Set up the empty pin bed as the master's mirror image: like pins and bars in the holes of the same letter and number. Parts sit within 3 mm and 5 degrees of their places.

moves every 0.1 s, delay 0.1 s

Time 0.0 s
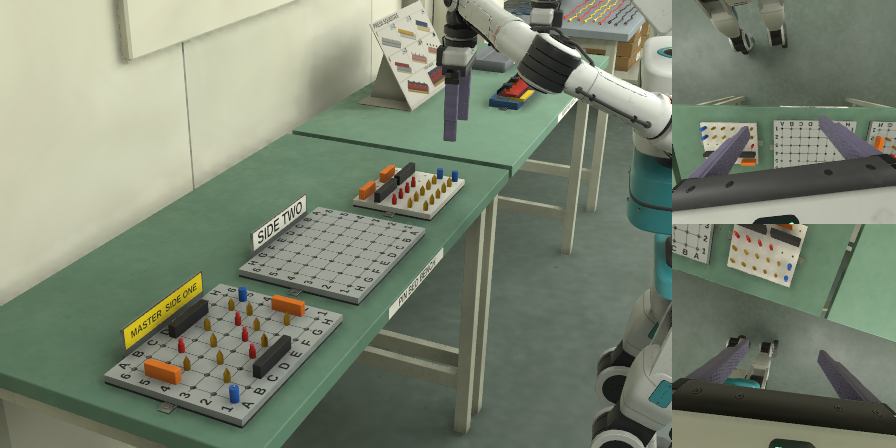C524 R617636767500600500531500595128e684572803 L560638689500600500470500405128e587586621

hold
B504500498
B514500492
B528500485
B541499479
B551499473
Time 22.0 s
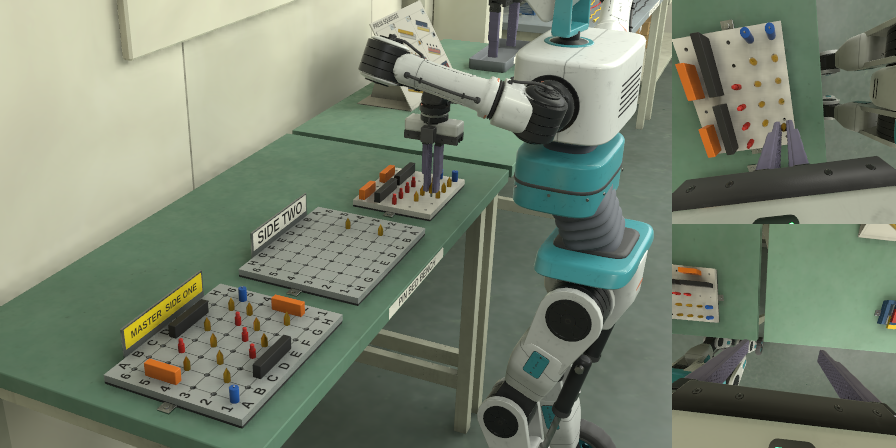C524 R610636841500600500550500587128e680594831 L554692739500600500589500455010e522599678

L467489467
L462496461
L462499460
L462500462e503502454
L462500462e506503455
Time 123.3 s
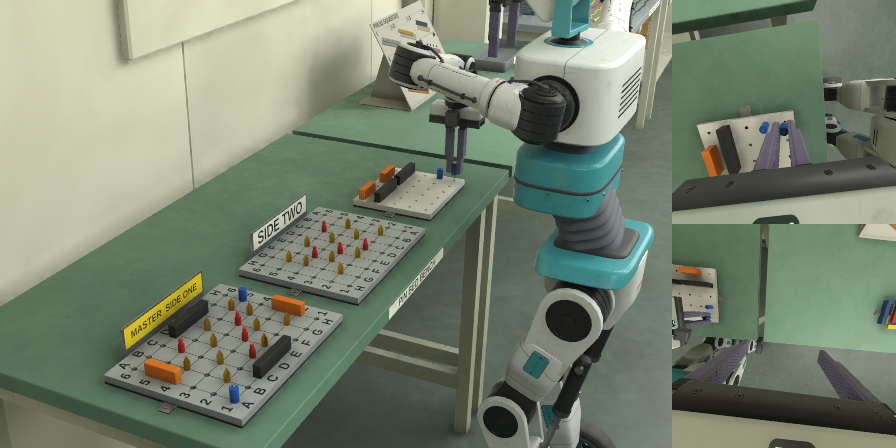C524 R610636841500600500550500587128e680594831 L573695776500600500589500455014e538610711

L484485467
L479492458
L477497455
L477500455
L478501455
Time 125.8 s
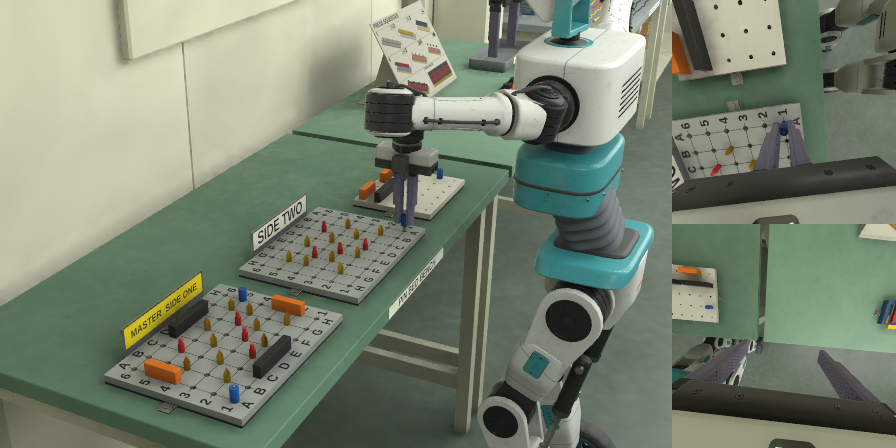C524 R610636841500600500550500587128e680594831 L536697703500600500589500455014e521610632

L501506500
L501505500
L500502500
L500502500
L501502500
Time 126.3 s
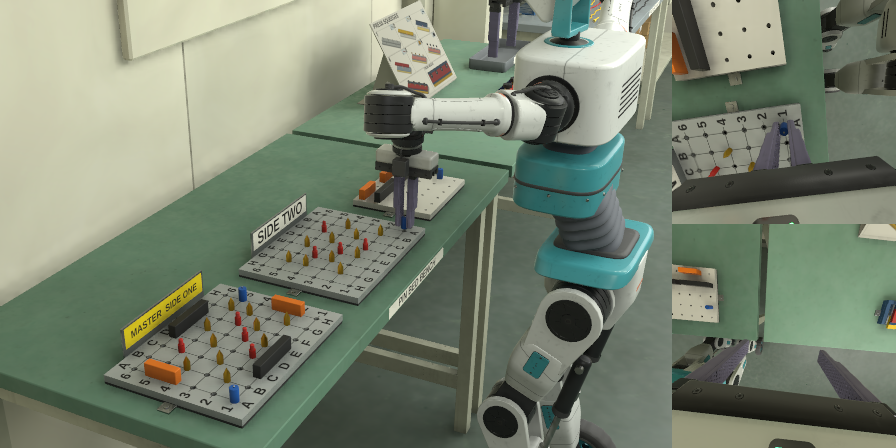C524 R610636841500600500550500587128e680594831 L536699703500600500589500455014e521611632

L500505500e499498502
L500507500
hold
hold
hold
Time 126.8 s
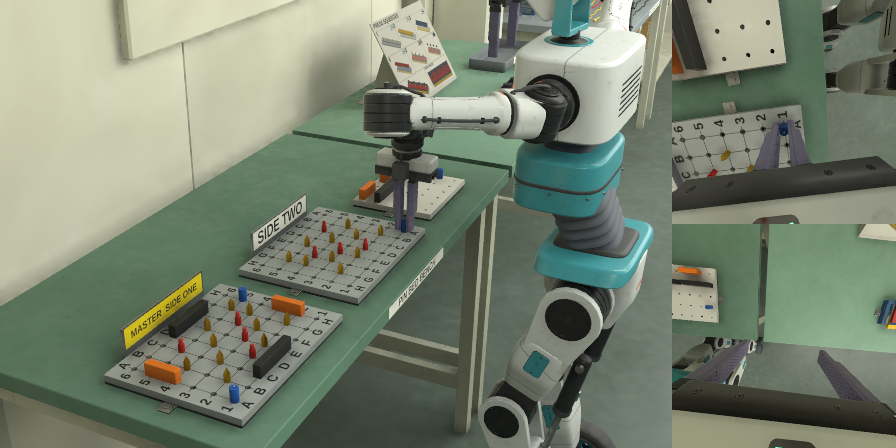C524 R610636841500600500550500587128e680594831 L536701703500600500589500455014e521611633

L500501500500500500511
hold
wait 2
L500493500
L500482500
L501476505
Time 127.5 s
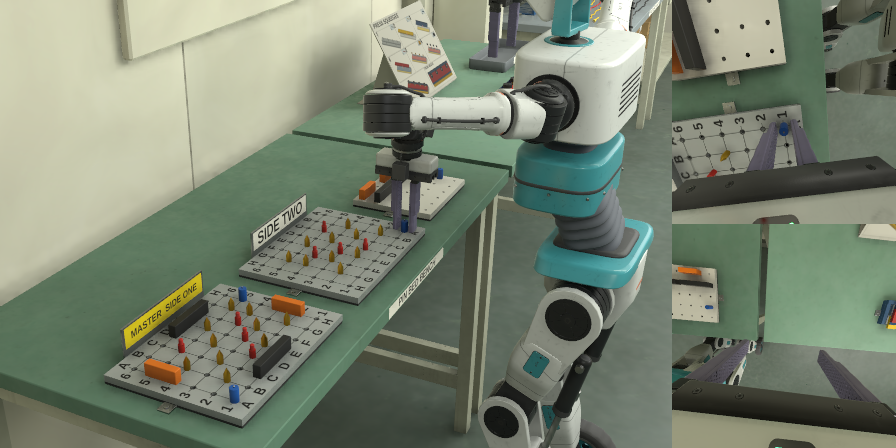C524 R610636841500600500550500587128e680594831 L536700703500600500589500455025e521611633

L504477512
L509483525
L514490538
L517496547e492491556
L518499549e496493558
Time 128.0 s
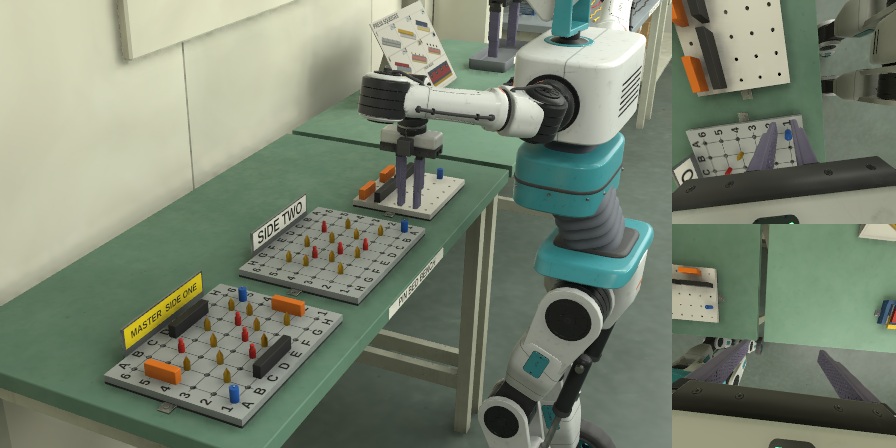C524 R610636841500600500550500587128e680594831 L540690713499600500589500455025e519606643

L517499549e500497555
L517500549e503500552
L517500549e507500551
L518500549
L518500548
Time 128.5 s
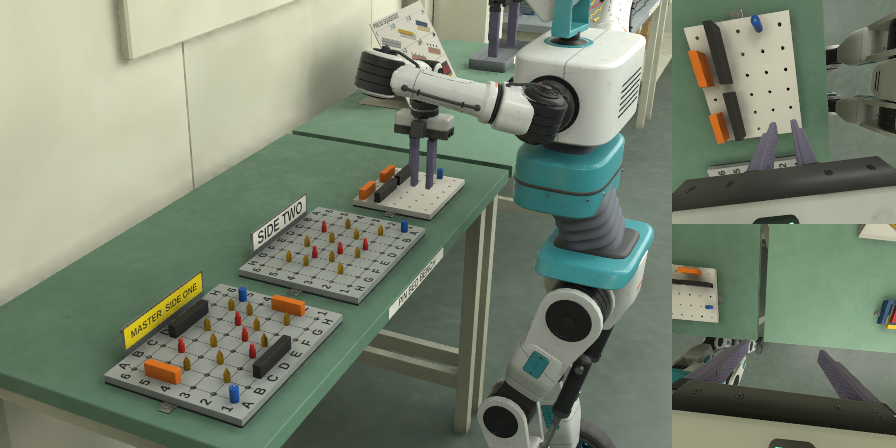C524 R609636841500600500550500587128e680594831 L549690740500600499589500455025e520604674

L517500548
L517500549
L517500549
L516501546
L515503541501500500500
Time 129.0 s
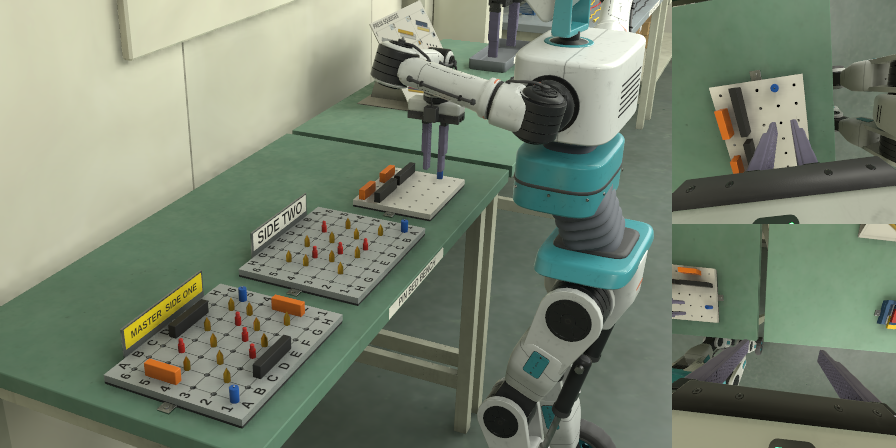C524 R610636841500600500550500587128e680594831 L559690767500600499589500455025e530607700

L511505531
L505508518
L501513508
L499519502
L500521500
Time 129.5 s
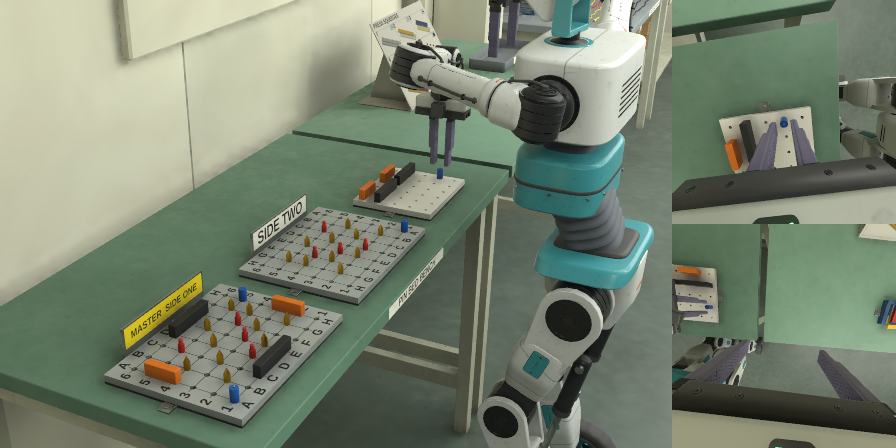C524 R610636841500600500550500587128e680594831 L564694781500600500589500455025e538612712

L500517500
L499510500
L499504500
hold
L500500500
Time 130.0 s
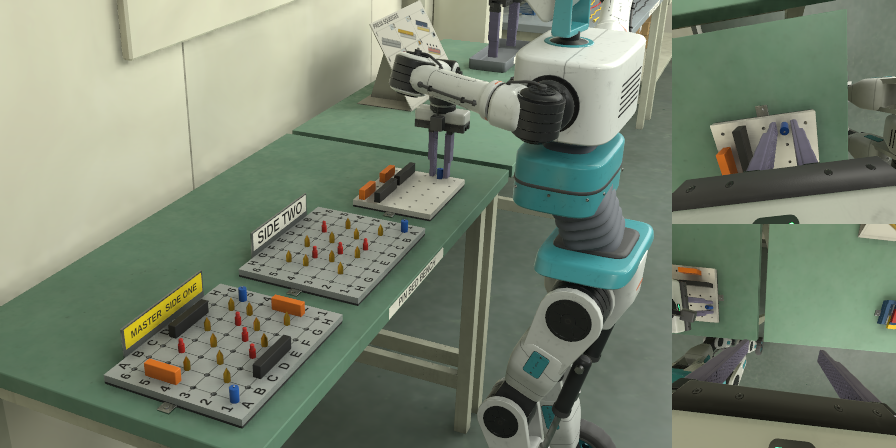C524 R610636841500600500550500587128e680594831 L564701781500600500589500455025e538616713

hold
L500500500500500500475
hold
hold
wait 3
L500494500
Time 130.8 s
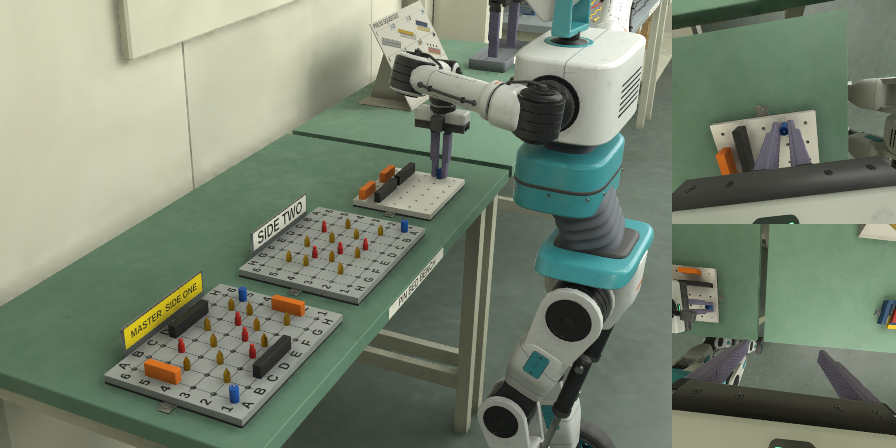C524 R610636841500600500550500587128e680594831 L564701781500600500589500455014e538616713

L500485500
L498476498
L495472493
L487476483
L477485470
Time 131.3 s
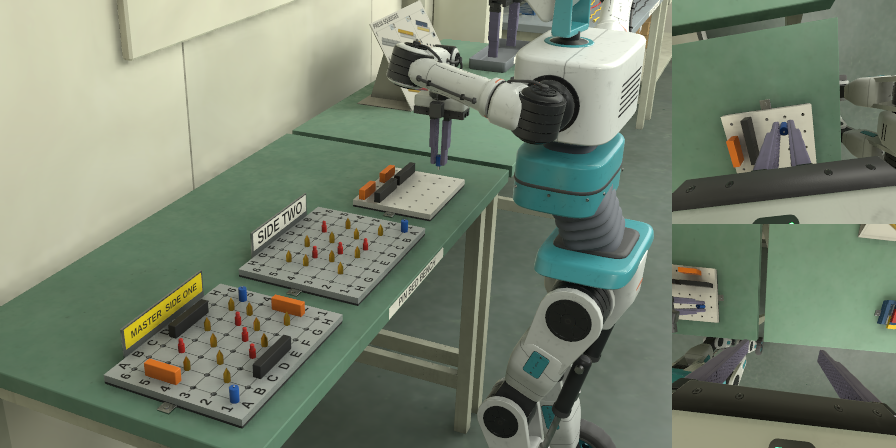C524 R610636841500600500550500587128e680594831 L563691779500600500589501455014e537611710

L470492461e474489461
L467497458e476491459
L468500458
L468501458
L468500459
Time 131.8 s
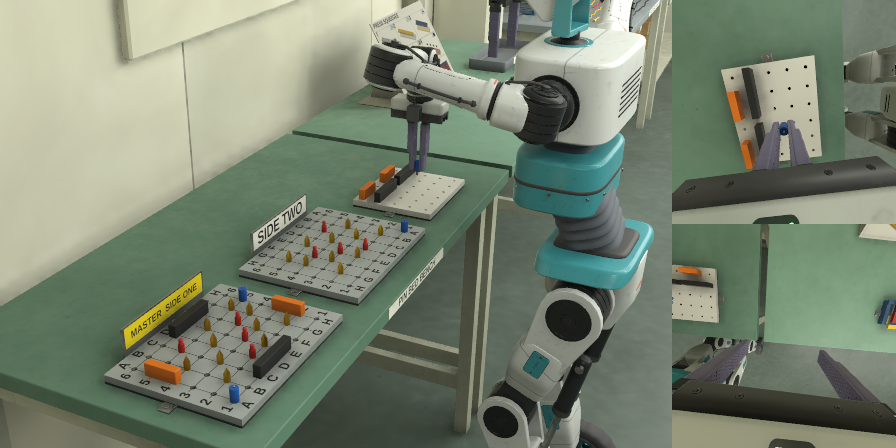C524 R610636841500600500550500587128e680594831 L546688758500600501589500455014e524605690

L468500459
L467500458
L467500458
L468500459
L468500459e500500457
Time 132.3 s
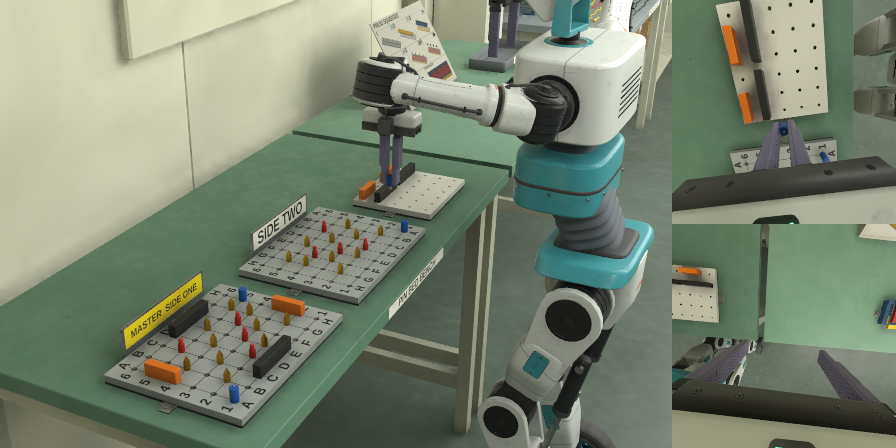C524 R610636841500600500550500587128e680594831 L528688735500600501589500455014e518606664

L468500459e503499458
L468500459
L468500459
L468500459
L468500458
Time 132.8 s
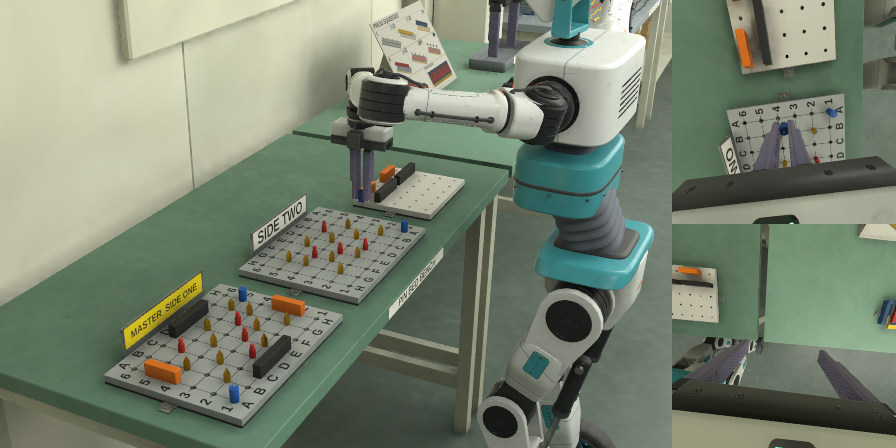C524 R610636841500600500550500587128e680595831 L511688712500600501589500455014e519607640

L468500459
L468500459e511502472
L468501459
L467500459
L468500458
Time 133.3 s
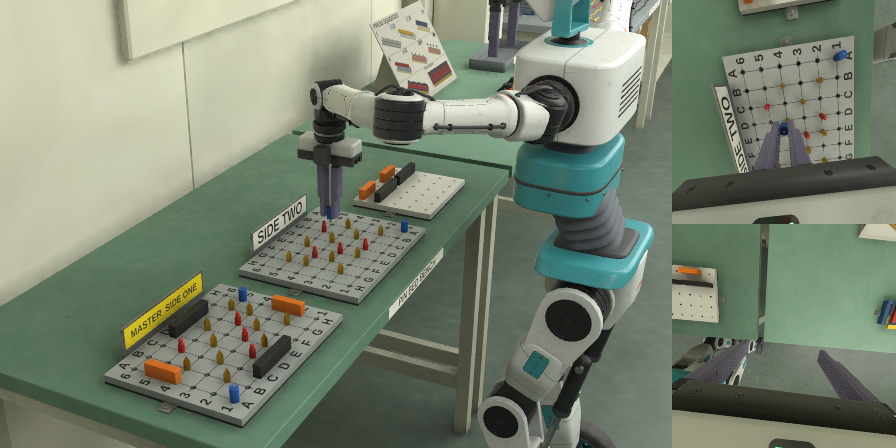C524 R610636841500600500550500587128e680594831 L493688690500600500589500455014e525610624

L468500459
L468500459
L469500461
L472501464
L477503470e501500498
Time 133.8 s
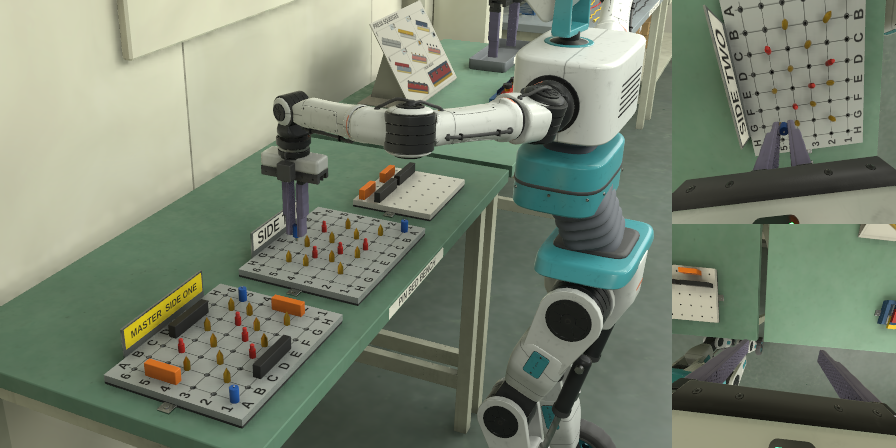C524 R610636841500600500550500587128e680594831 L476688668500600501589500455014e529613616

L482505478e500500500
L488508486e499502501
L494513492e499503501
L497516497
L499518499
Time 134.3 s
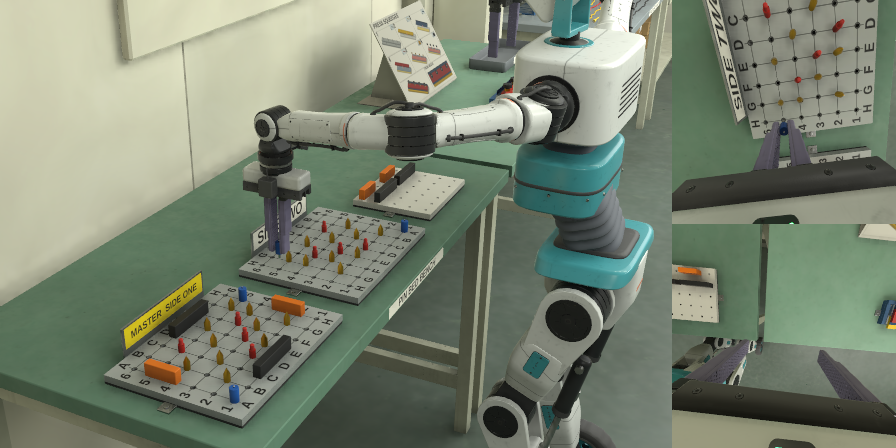C524 R610636841500600500550500587128e680594831 L469693658500600500589500455014e529614615

L500514500
hold
hold
L501500500
hold
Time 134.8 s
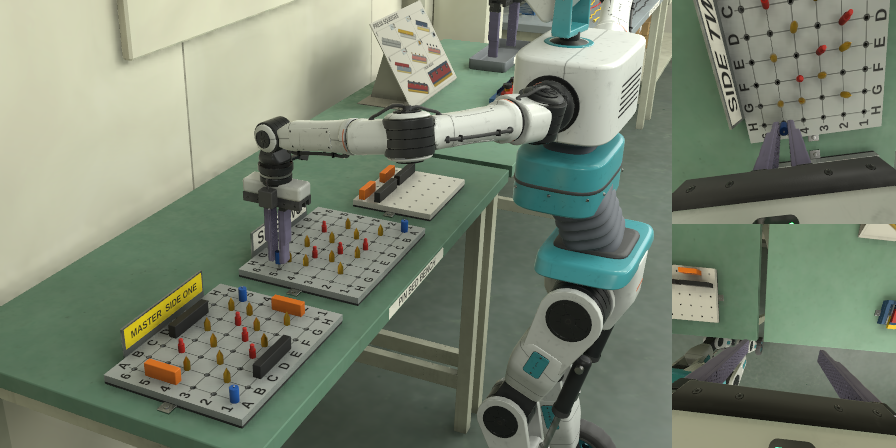C524 R610636841500600500550500587128e680594831 L469697658500600500589500455014e529616616

L500502500
L500505501
L500506500
L500504499
L501503499
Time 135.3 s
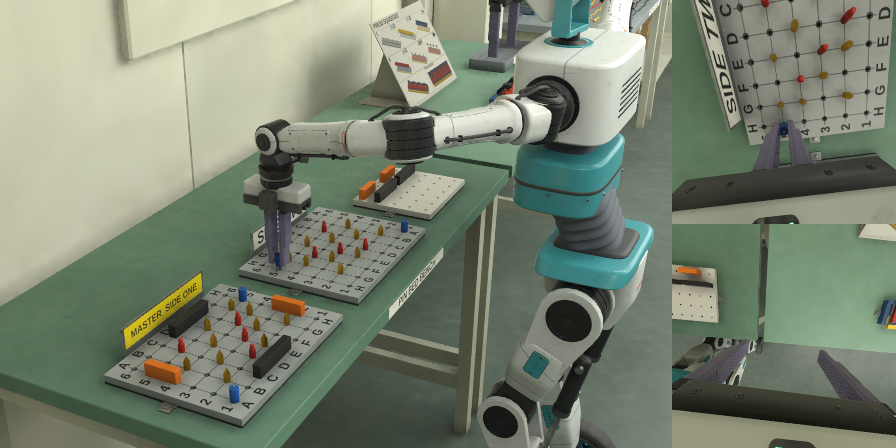C524 R610636841500600500550500587128e680594831 L469699658500600500589500455014e529616616

L501502500
L501503501
L500506500
L500506499
hold
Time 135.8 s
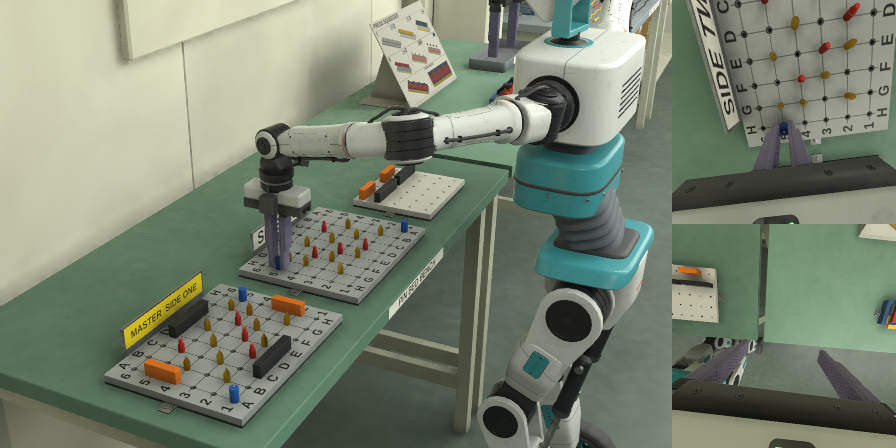C524 R610636841500600500550500587128e680594831 L469701658500600500589500455014e529617616

hold
L500501500500500500511
hold
hold
L500501500
L500494500
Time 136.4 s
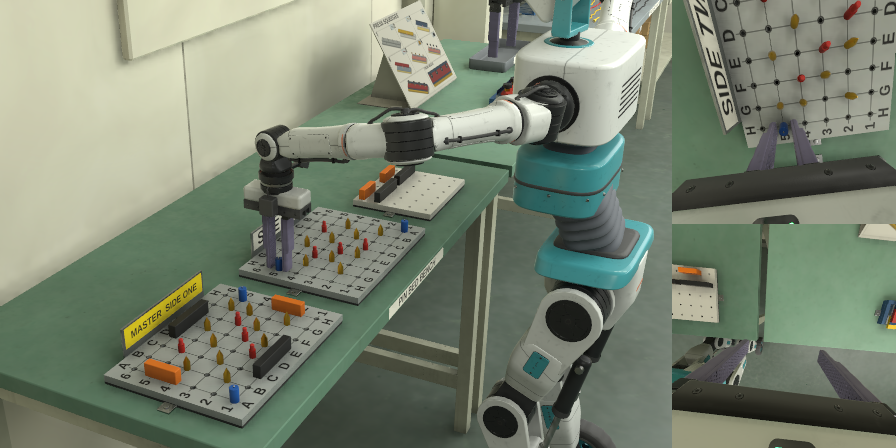C524 R610636841500600500550500587128e680594831 L469702658500600500589500455025e529617616

L500483500
L502476504
L507476512
L515482524
L523489537
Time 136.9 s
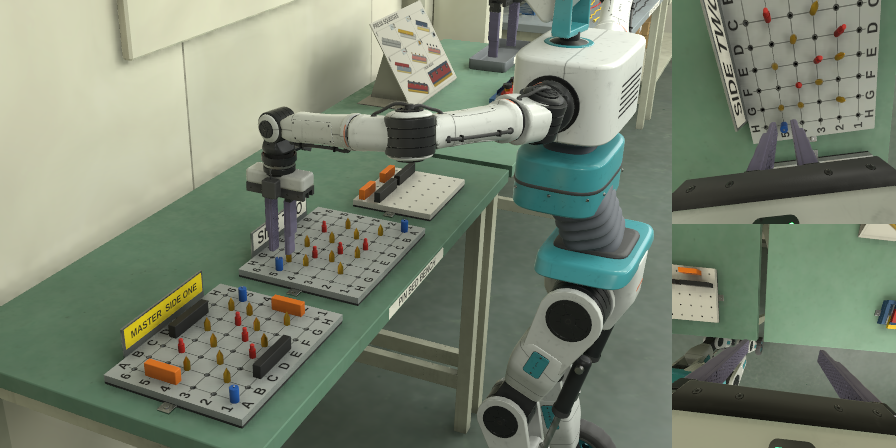C524 R610636841500600500550500587128e680594831 L471692662500600500589501455025e529615615

L527495545e493493512
L529499548e491493516
L530500548e490493519
L530501547
L529500547
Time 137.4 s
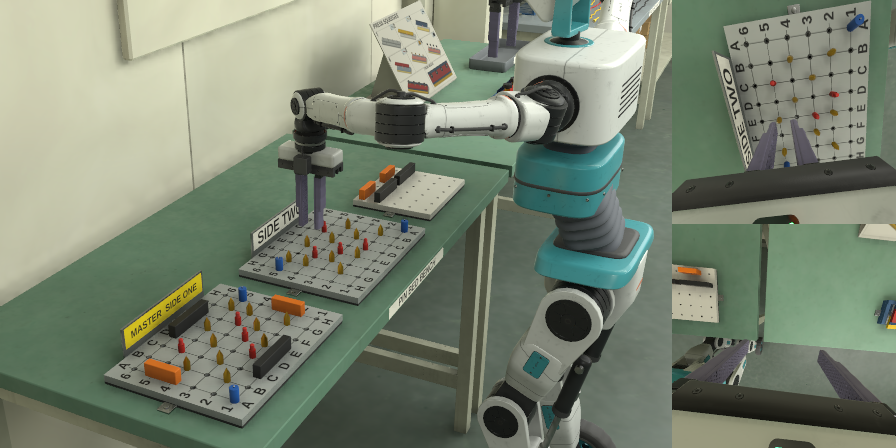C524 R610636841500600500550500587128e680594831 L486690687499600500589500455025e526612622

L529500547
L529500547
L529500547
L529500547e491495538
L529500547e493493540
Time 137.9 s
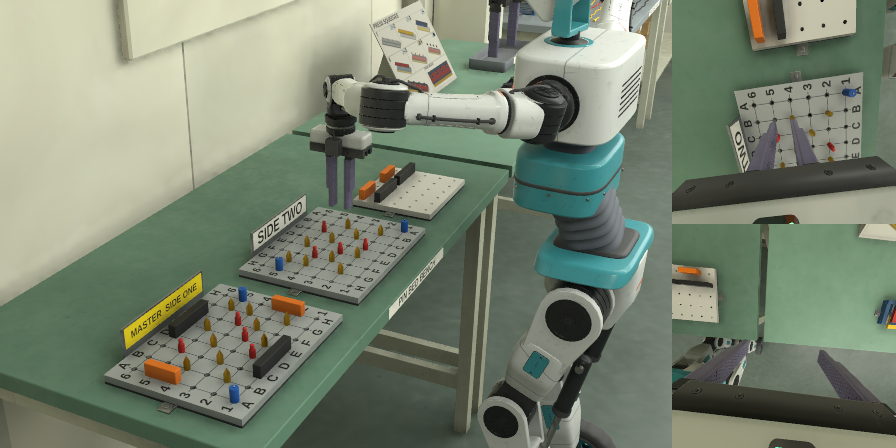C524 R610636841500600500550500587128e680594831 L502690712500600500589500455025e519610638

L529500547
L529500547
L529500547
L529499547
L528500544
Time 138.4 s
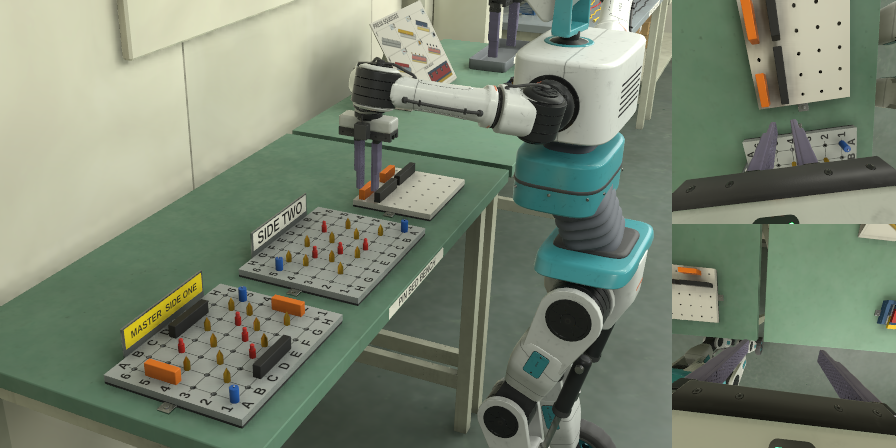C524 R610636841500600500550500587128e680594831 L518690738500600499589500455025e517608662

L525503539e507501539
L518506530e507501530
L510508518
L504513507
L501519502
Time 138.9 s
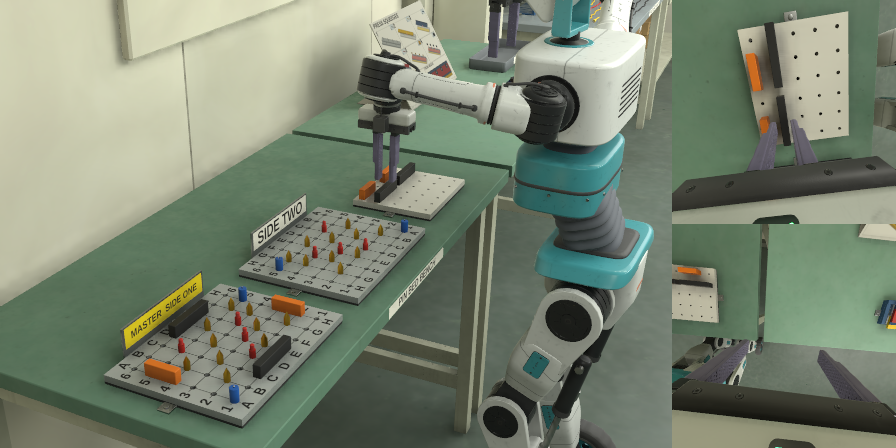C524 R610636841500600500550500587128e680594831 L528693754500600500589500455025e520609681

L500521500
L500517500
L500510500
L500504500
hold
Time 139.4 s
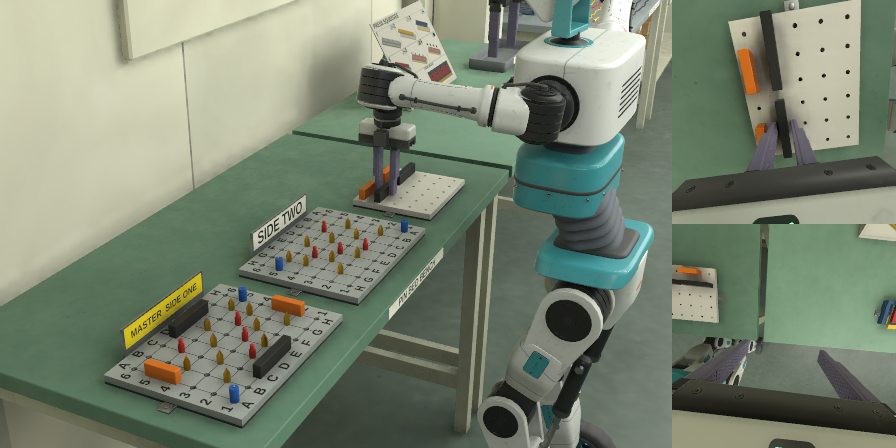C524 R610636841500600500550500587128e680594831 L529701754500600500589500455025e520614682

hold
L500500499500500500474
hold
hold
hold
L500498500
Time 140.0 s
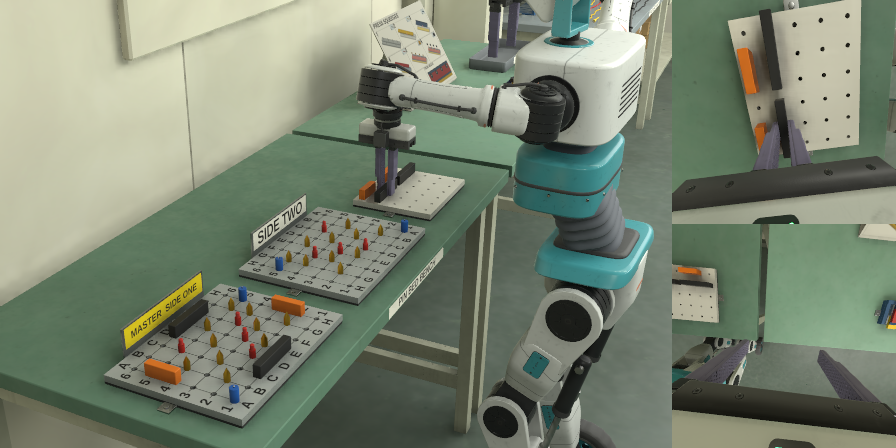C524 R610636841500600500550500587128e680594831 L528701754500600500589500455015e520614682

L500489500
L500480500
L499474495
L499472486
L498479469
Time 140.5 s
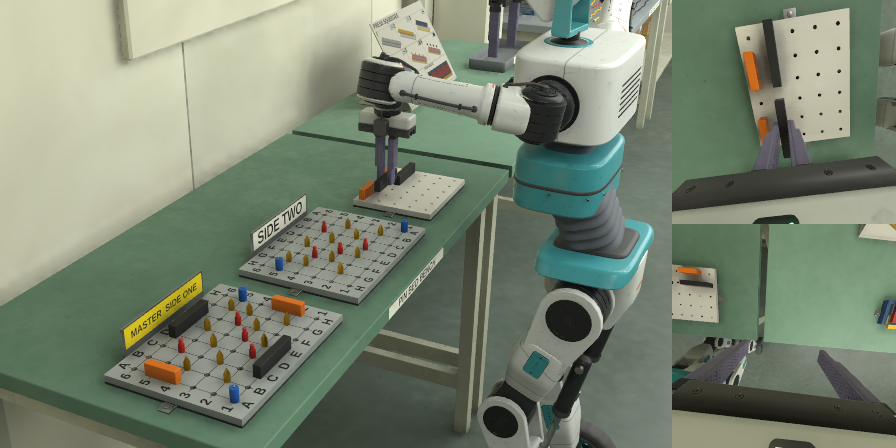C524 R610636841500600500550500587128e680594831 L528692752499600500589501455015e520610680

L497488453
L496495446
L496499445e499495448
L496501445499500499500
L496500445
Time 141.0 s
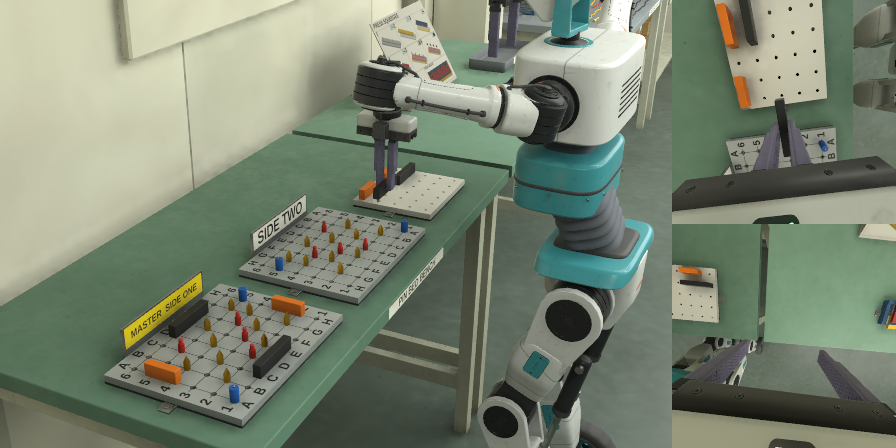C524 R609636841500600500550500587128e680594831 L526688727500600501589501455015e518605656

L496501444
L496500445
L495500446
L496500446
L496501450
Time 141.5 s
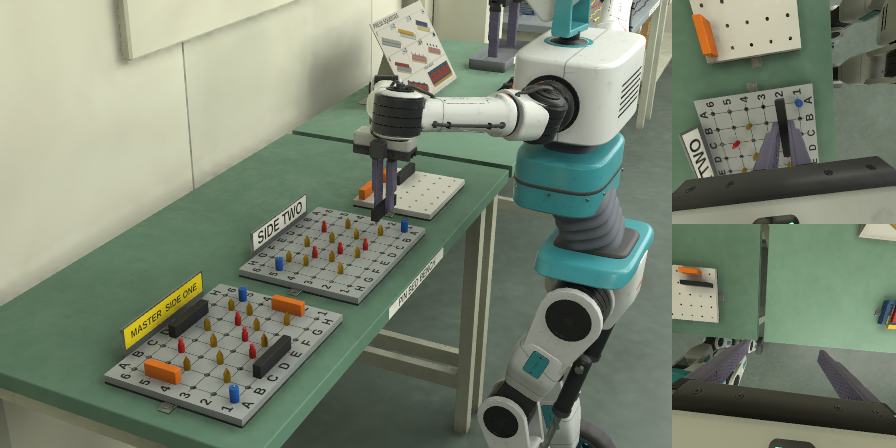C524 R610636841500600500550500587128e680594831 L524688697500600501589500455015e525609625

L497502455
L497504465
L498506475
L499511485
L499515493
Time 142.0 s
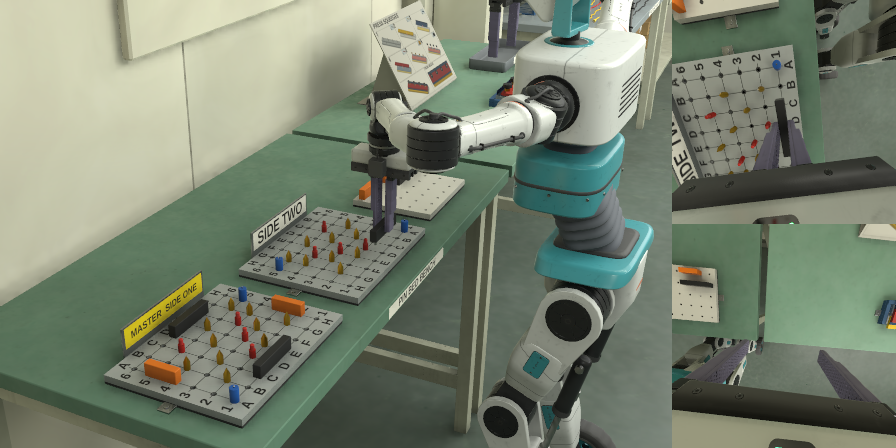C524 R610636841500600500550500587128e680594831 L523691677500600500589500455015e539616603

L500517498
L500516500e499499501
L500510500
hold
hold
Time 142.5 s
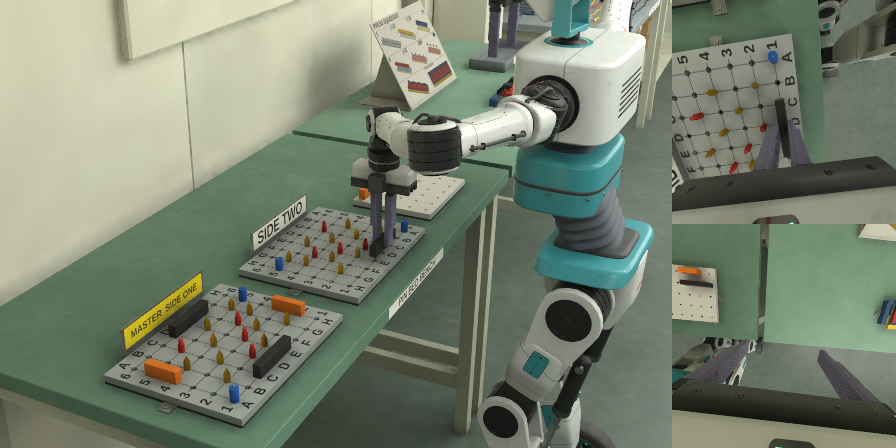C524 R610636841500600500550500587128e680594831 L523697676500600500589500455015e538616604

hold
L500501500
L499503500
L499504500
L500504500
L500503499
hold
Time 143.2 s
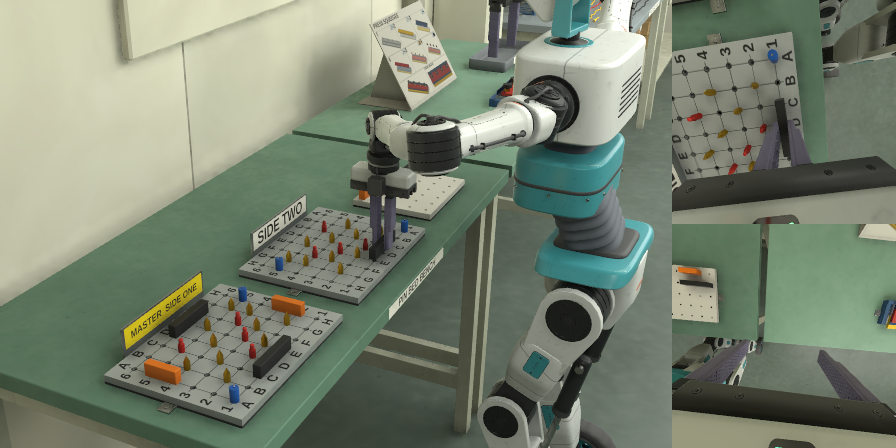C524 R610636841500600500550500587128e680594831 L522699676500600500589500455015e538617604

L501501500
L501502501
L500505501
L500506500
L500504500
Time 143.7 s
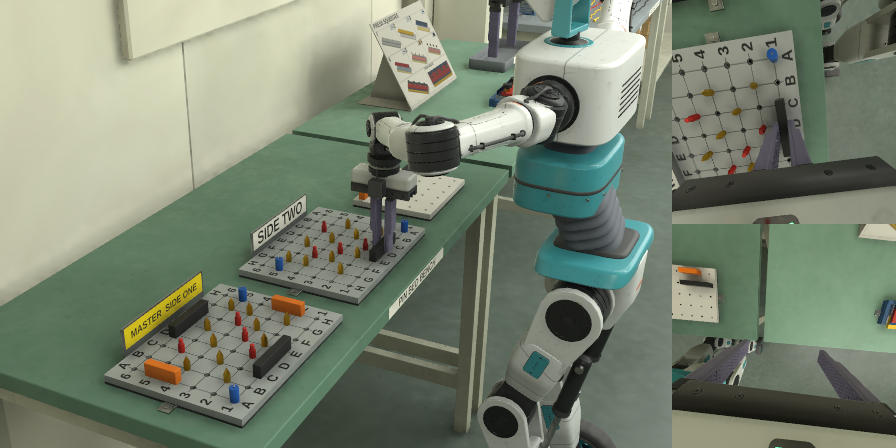C524 R610636841500600500550500587128e680594831 L522700676500600500589500455015e538617604

hold
hold
L500504500500500500511
hold
hold
hold
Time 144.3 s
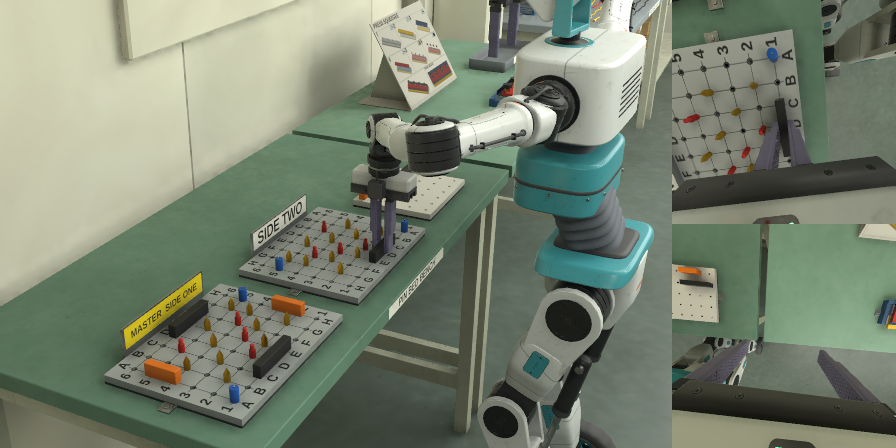C524 R610636841500600500550500587128e680594831 L522701676500600500589500455015e538617604

hold
hold
L500497500
L500488500
L500478501
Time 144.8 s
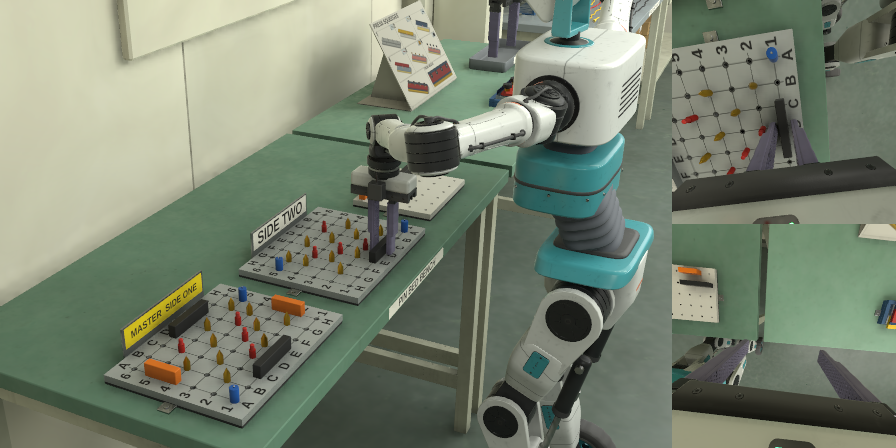C524 R610636841500600500550500587128e680594831 L522701676500600500589500455026e538617604

L501476509
L504479519
L506486534
L508493546e470482542
L509498551
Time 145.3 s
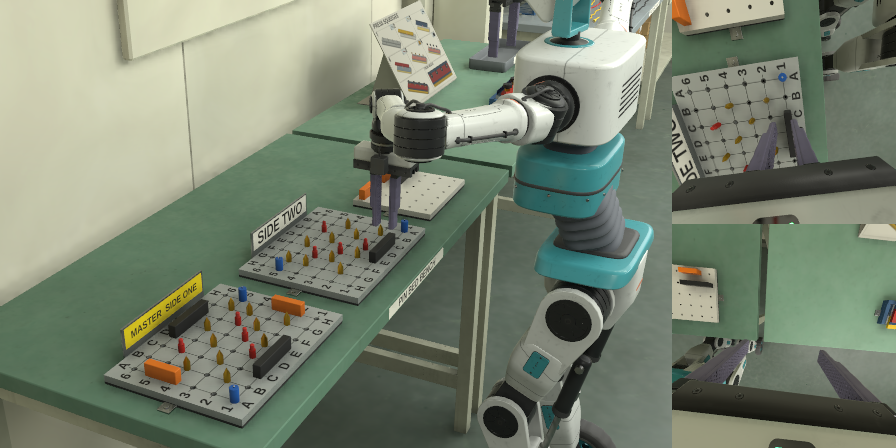C524 R610636841500600500550500587128e680594831 L524690687500600500589500455026e533613610

L510499552
L510500552
L510500551
L510500552e488494553
L510500552e492496553
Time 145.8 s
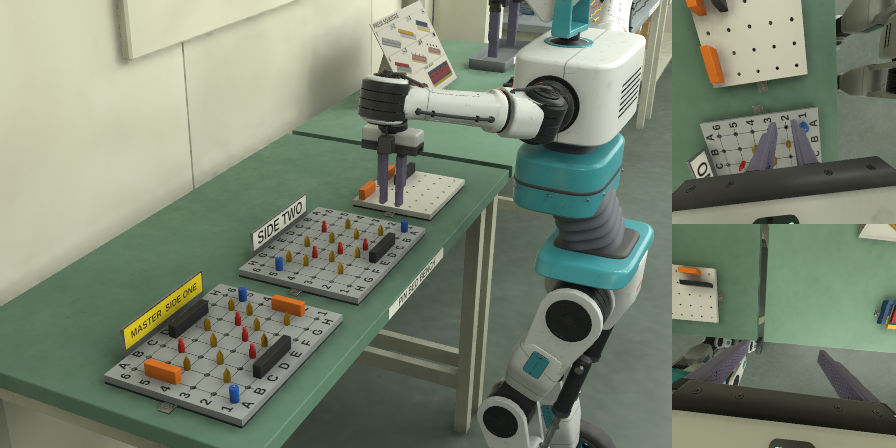C524 R610636841500600500550500587128e680594831 L530690715500600499589500455026e519607640

L509500551e497497553
L509501551
L509500551
L510499552
L510500551
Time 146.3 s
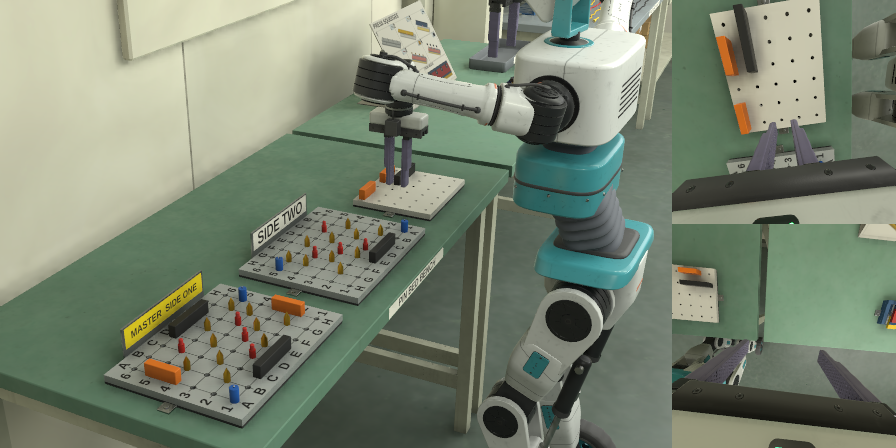C524 R610636841500600500550500587128e680594831 L535690743500600499589500455026e518606670

L509500551
L509500551
L509500551
L508502546
L506504539
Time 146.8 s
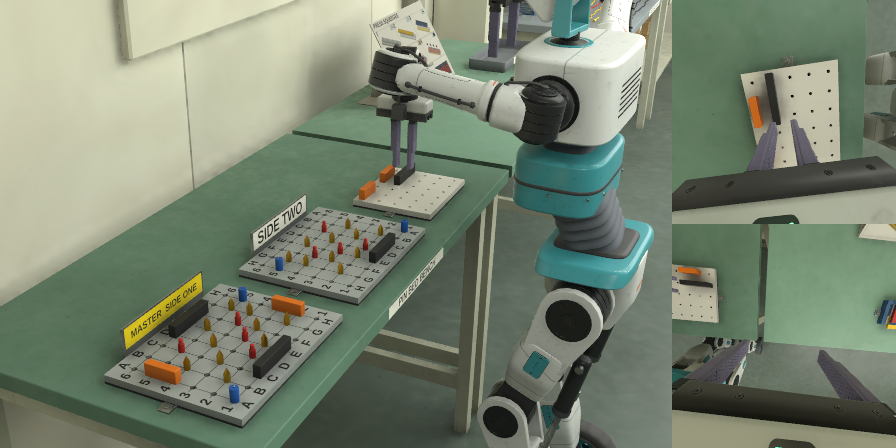C524 R610636841500600500550500587128e680594831 L541690771500600499589499455026e527610696

L503507525
L501510513
L498516504
L499521501
L499519500
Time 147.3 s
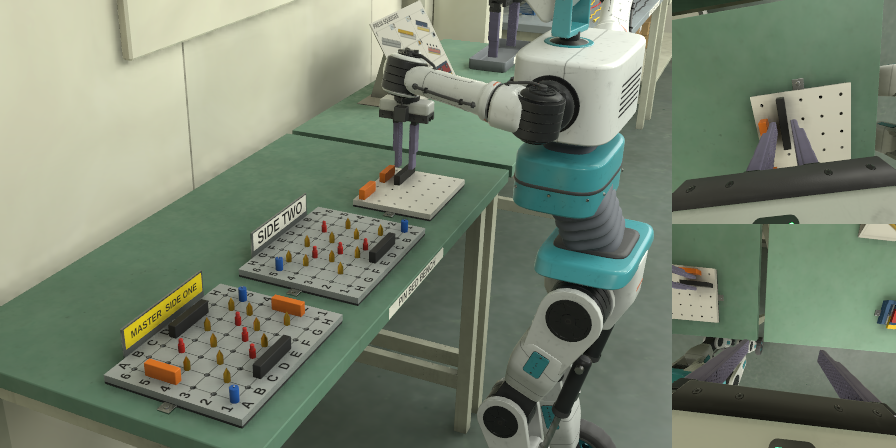C524 R610636841500600500550500587128e680594831 L542696781500600500589500455026e534615708

L499514500
L500508500
hold
hold
L500499499500500500474
hold
